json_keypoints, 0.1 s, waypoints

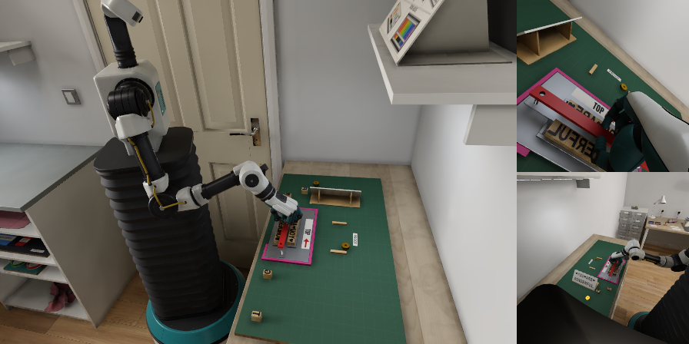R 460 -330 60, 1 1 -100, 95 -32 0, 6, tips 18 32 107, 18 60 108, 6 45 63, -10 43 56, -22 41 51. Base. Camera 332 -1161 789, 5 85 -52, 99 -11 -9
{"arm": {"points": [459.6, -330.9, 180.2, 448.3, -325.5, 60.2, 472.5, -333.7, 60.3], "thumb": [17.9, 31.9, 106.7], "index": [18.0, 60.1, 108.0], "middle": [6.3, 44.9, 62.8], "ring": [-10.0, 43.2, 55.9], "little": [-21.6, 41.2, 51.0]}, "base": [0.0, 0.0, 0.000]}

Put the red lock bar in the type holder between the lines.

{"arm": {"points": [457.2, -335.0, 165.2, 450.6, -327.3, 45.2, 469.6, -333.6, 45.4], "thumb": [18.2, 40.7, 102.1], "index": [19.8, 50.1, 102.7], "middle": [6.3, 44.9, 62.7], "ring": [-10.3, 42.6, 56.0], "little": [-20.5, 39.6, 52.8]}, "base": [-0.2, -0.2, -0.002]}
